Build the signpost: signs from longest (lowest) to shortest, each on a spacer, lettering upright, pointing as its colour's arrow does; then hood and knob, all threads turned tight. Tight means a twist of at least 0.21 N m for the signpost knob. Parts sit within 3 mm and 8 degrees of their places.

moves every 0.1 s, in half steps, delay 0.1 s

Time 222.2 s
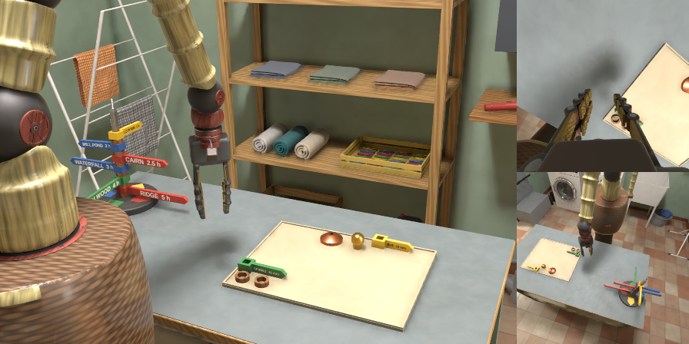C523 R467667583499600500598500520046e439507539

R548538401500490500500
R546540413498492499500
R542538427
R535532444499498497500
R523522460
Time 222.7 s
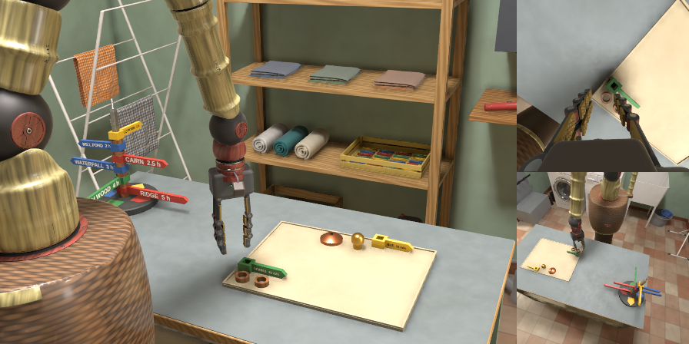C523 R479677560499600500596501527046e451511531

R514512476
R505504487
hold
hold
hold
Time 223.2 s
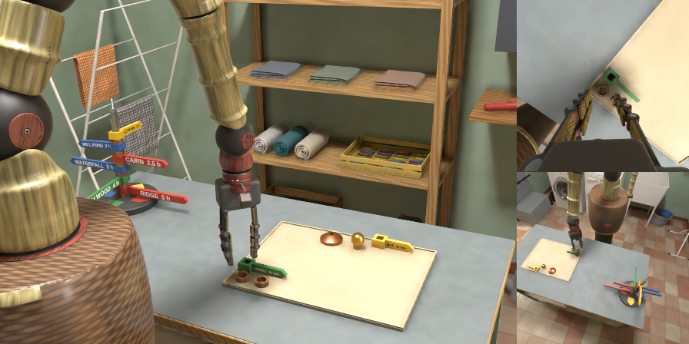C523 R482680556500600500596500528046e455514529

hold
hold
R495496501
hold
hold
R498498499
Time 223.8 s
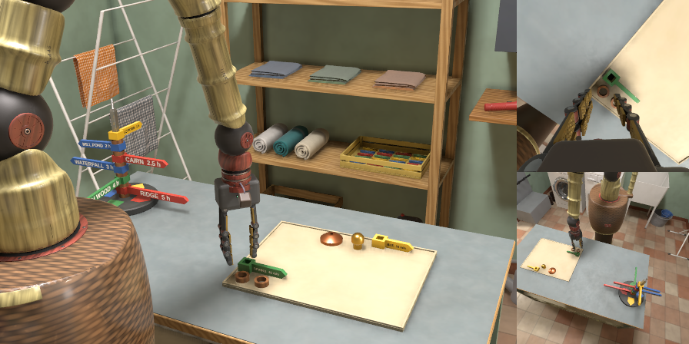C523 R482680556500600500596500528046e455514530

hold
hold
R498502499
R498510499
R498526499
R498540499
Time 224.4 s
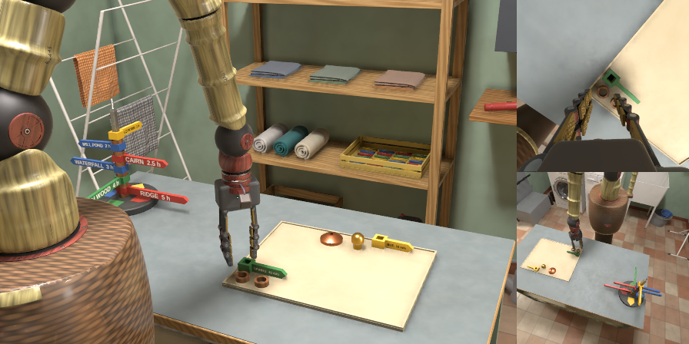C523 R482682557500600500596500527046e456515530

R498544499
R498540499
R498528499
R496516495
R497504498
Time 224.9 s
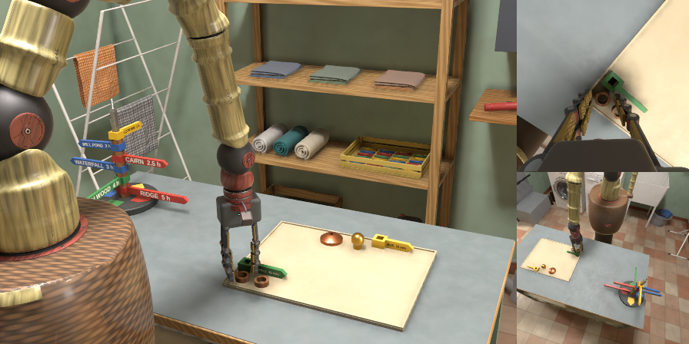C523 R482692557500600500596500527046e459524534

hold
R498498499
R498498499500500500484
hold
hold
hold
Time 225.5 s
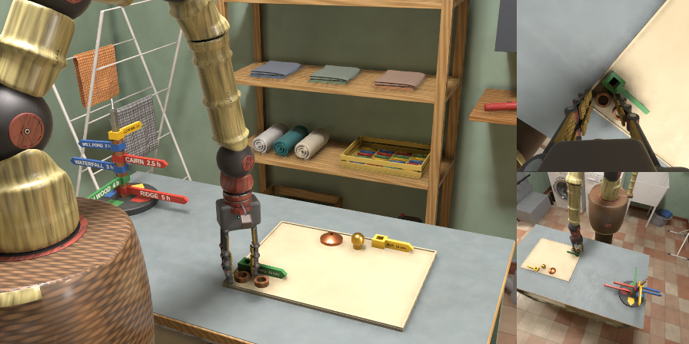C523 R482693557500600500596500528046e460525534

hold
hold
hold
hold
R499486497
R499474497
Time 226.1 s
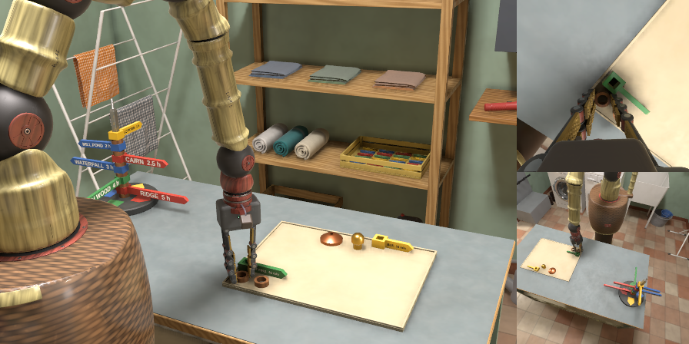C523 R482693557500600500596500527032e460525534

R497450501
R494432506
R492410521500496500500
R489400535500492500500
R481394556500488500500
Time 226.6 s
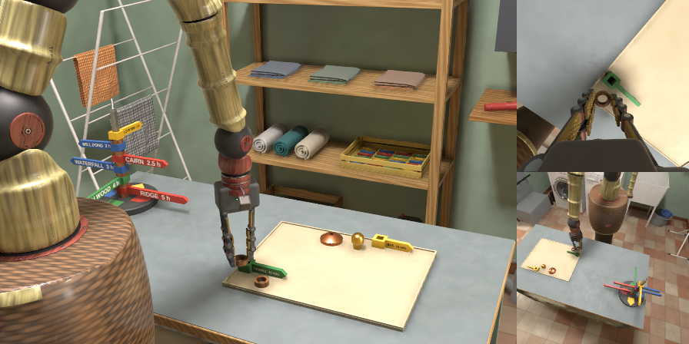C523 R482680558500600500596500528032e454514530

R477394572500486500500
R472394583499484502500
R472394588499482502500
R474394589499482502500
R472394588500482500500
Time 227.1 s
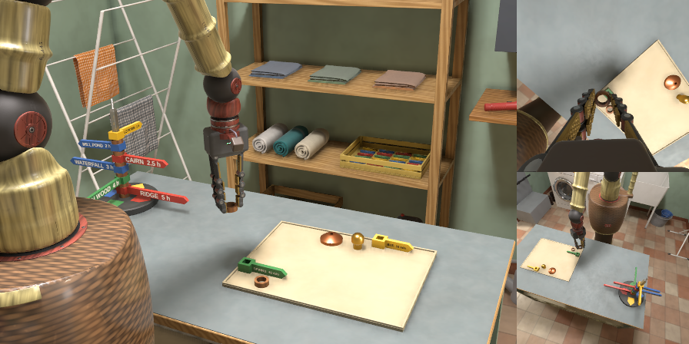C523 R476654576500600500592500540032e440498529

R471394590502482501500
R471394590502482501500
R472396588499484502500
R469398589499484502500
R465400588502482501500
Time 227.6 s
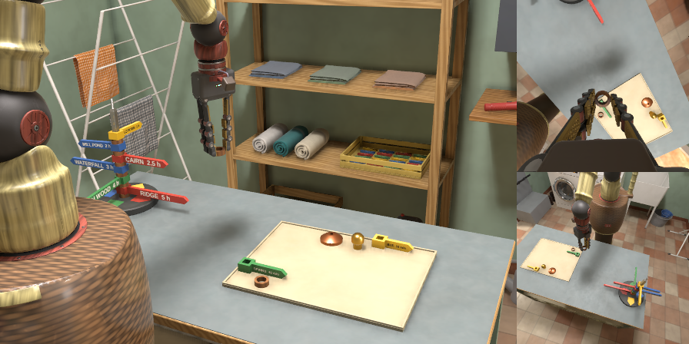C523 R469627599501600500584500554032e430490530

R460402590502480501500
R449410588500480500500
R435420587500480500500
R419438585502480501500
R407454578502480501500
